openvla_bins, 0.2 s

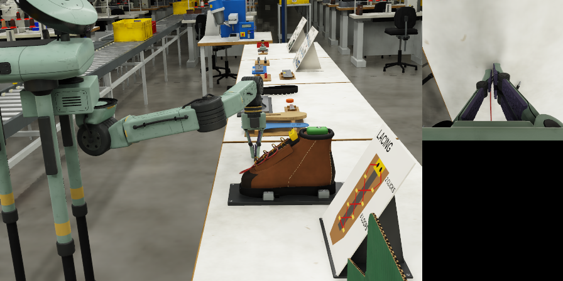R 159 47 1951, 5 99 14, 100 -6 2, 2. Base. Camera 647, -5 -96 -29

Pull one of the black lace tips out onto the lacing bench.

128 131 125 128 128 128 38 128 128 128
